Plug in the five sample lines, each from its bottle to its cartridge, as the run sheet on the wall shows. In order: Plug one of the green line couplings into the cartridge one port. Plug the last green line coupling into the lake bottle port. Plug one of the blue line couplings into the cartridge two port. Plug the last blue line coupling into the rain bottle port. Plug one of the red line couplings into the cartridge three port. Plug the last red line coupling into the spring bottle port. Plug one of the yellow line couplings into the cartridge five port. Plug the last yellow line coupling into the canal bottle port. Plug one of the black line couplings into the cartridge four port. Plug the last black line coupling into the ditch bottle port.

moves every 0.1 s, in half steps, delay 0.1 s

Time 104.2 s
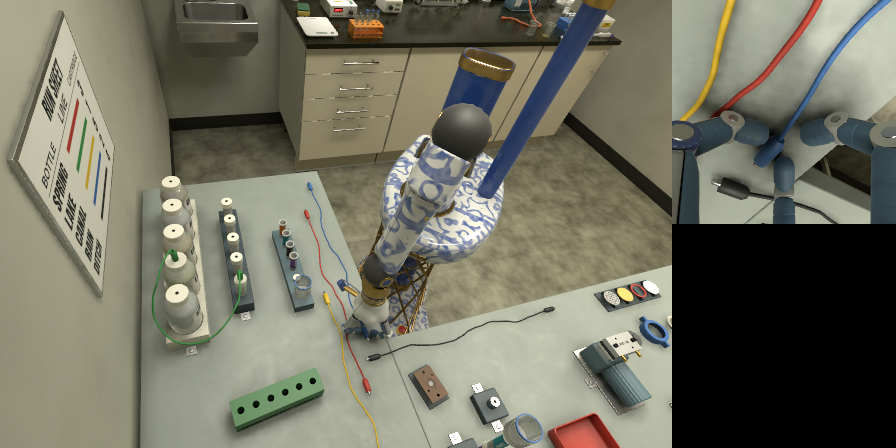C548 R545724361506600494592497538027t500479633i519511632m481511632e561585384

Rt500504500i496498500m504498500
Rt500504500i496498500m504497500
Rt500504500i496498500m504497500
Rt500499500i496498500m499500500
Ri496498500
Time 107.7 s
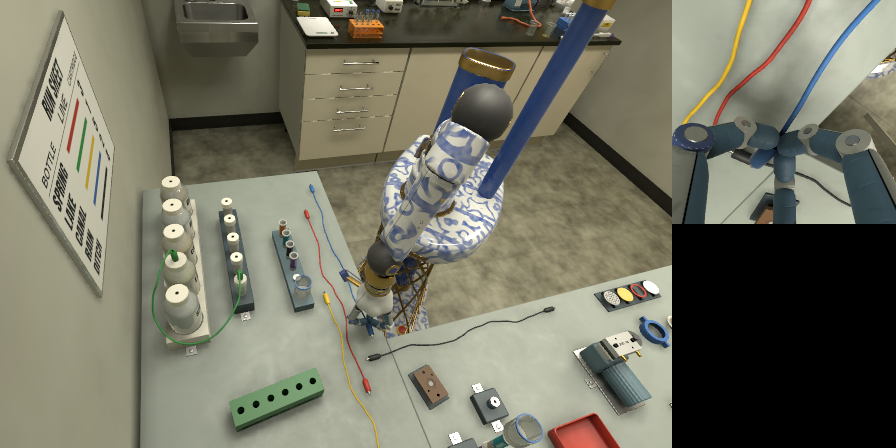C548 R545713361506600494593497537002t500487634i501502633m490506632e569578389

R493394541503540497500i494495495m504497497e546434573
R486392554503552497500t500506496m505497497
R479394558504558496500t500507495i492494493m506496496
R471396558506558494500t500508495m507496495
R453402557506560494500i491493492m507495495
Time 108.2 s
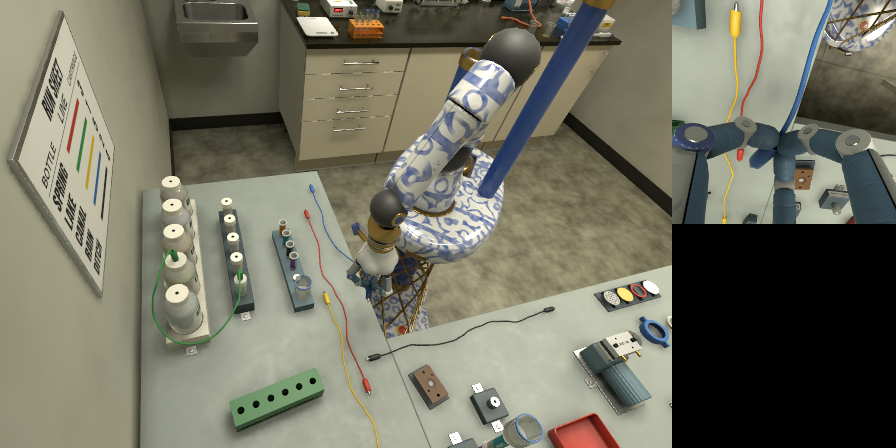C548 R542686373505600493600494497002t500487634i501502633m490506632e579563408

R434410553506562497500t500509494i490493491m508495494
R420422553506558497500
R413434555504554496500
R410442563504552496500
R412448573506548497500
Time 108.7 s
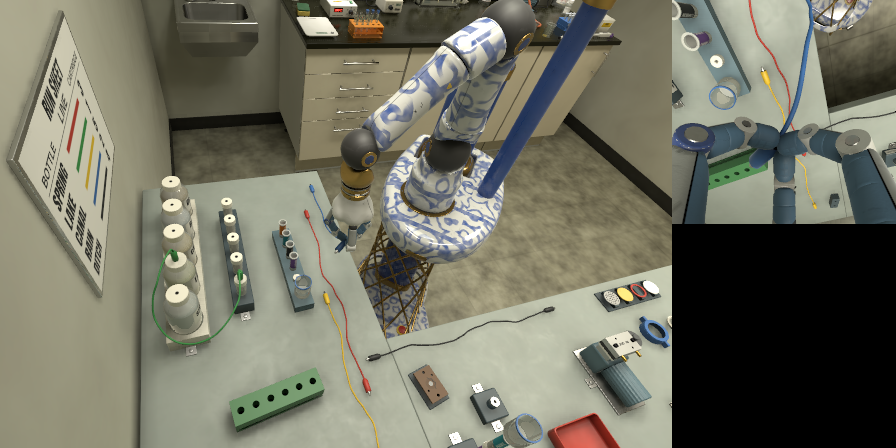C548 R523665388506600493585491447001t500487634i501502633m491506632e580557424

R417452582506546497500
R423454587504544499500
R432454593503544497500
R439454600503544497500e479508488
R447456602504544499500e478516462
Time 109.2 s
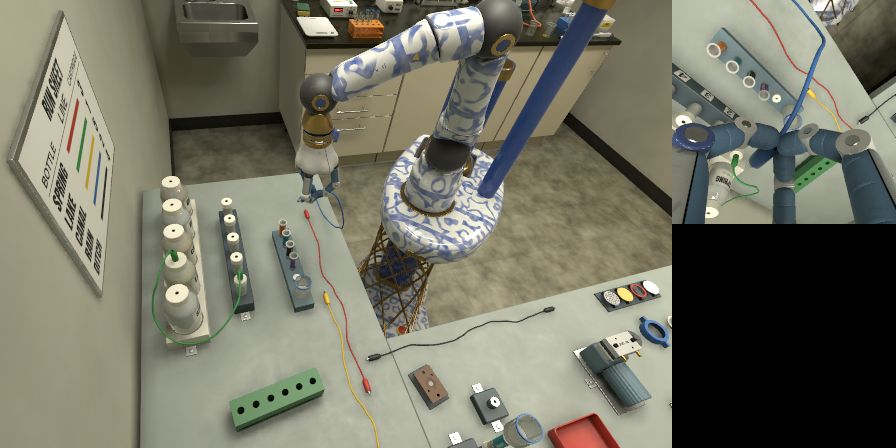C548 R503652411506600493556491417001t500487634i501502633m491506632e574557424

R454456604504544499500e472524439
R463454606504544499500e460532433
R470452611504544499500e451528458
R479452611503546497500
R489450612503548497500
